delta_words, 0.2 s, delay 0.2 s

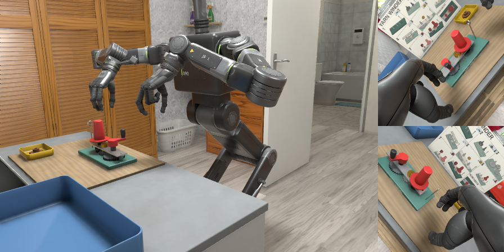R -328 200 1171, 0 100 0, -46 0 -89, 50, tips 15 14 124, 23 79 126, 7 79 125, -10 40 66, -22 39 60. L -123 189 1004, 0 100 0, 93 0 38, 46, tips 15 -16 124, 24 -77 126, 7 -77 125, -10 -40 66, -21 -39 60. Base. Camera 361, -1 24 97, 100 3 0

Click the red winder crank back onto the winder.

done
